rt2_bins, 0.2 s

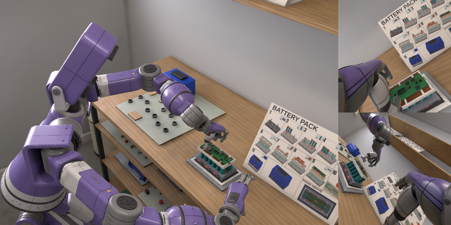R 657 -246 151, 56 48 -67, 21 71 68, 96, tips 15 -12 123, 21 106 124, 4 106 125, -13 107 122. L 615 51 124, 4 -2 -100, -84 -55 -2, 31, tips 16 -15 107, 16 -79 108, 6 -44 74, -10 -40 66. Base. Camera 367 -1087 1105, 4 82 -57, 100 -8 -3

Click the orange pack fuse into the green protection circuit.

0 128 128 128 128 128 128 0 128 128 128 128 128 128 128 128 128 128 128 128 126 136 139 128 128 128 173 128 128 128 128 128 128 128 128 128 128 128 128 128 128 128
